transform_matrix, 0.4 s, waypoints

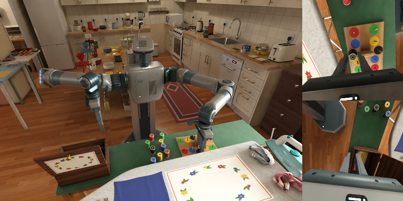R 455 -367 1036, 0 1 -100, 100 1 0, 20. L 650 183 849, 0 0 -100, -99 13 0, 40. Base. Camera 1237 -273 1633, -81 22 -54, 28 96 -3
right matrix: -0.013 1.000 0.004 0.455 1.000 0.013 0.011 -0.367 0.011 0.004 -1.000 1.036; gripper: 0.020
left matrix: -0.133 -0.991 0.001 0.650 -0.991 0.133 0.001 0.183 -0.001 -0.001 -1.000 0.849; gripper: 0.040
base: 0.000 0.000 0.000

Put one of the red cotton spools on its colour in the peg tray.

right matrix: -0.005 1.000 0.003 0.455 1.000 0.005 0.016 -0.367 0.016 0.003 -1.000 1.036
left matrix: -0.134 -0.991 -0.003 0.647 -0.991 0.134 0.005 0.165 -0.005 0.004 -1.000 0.889
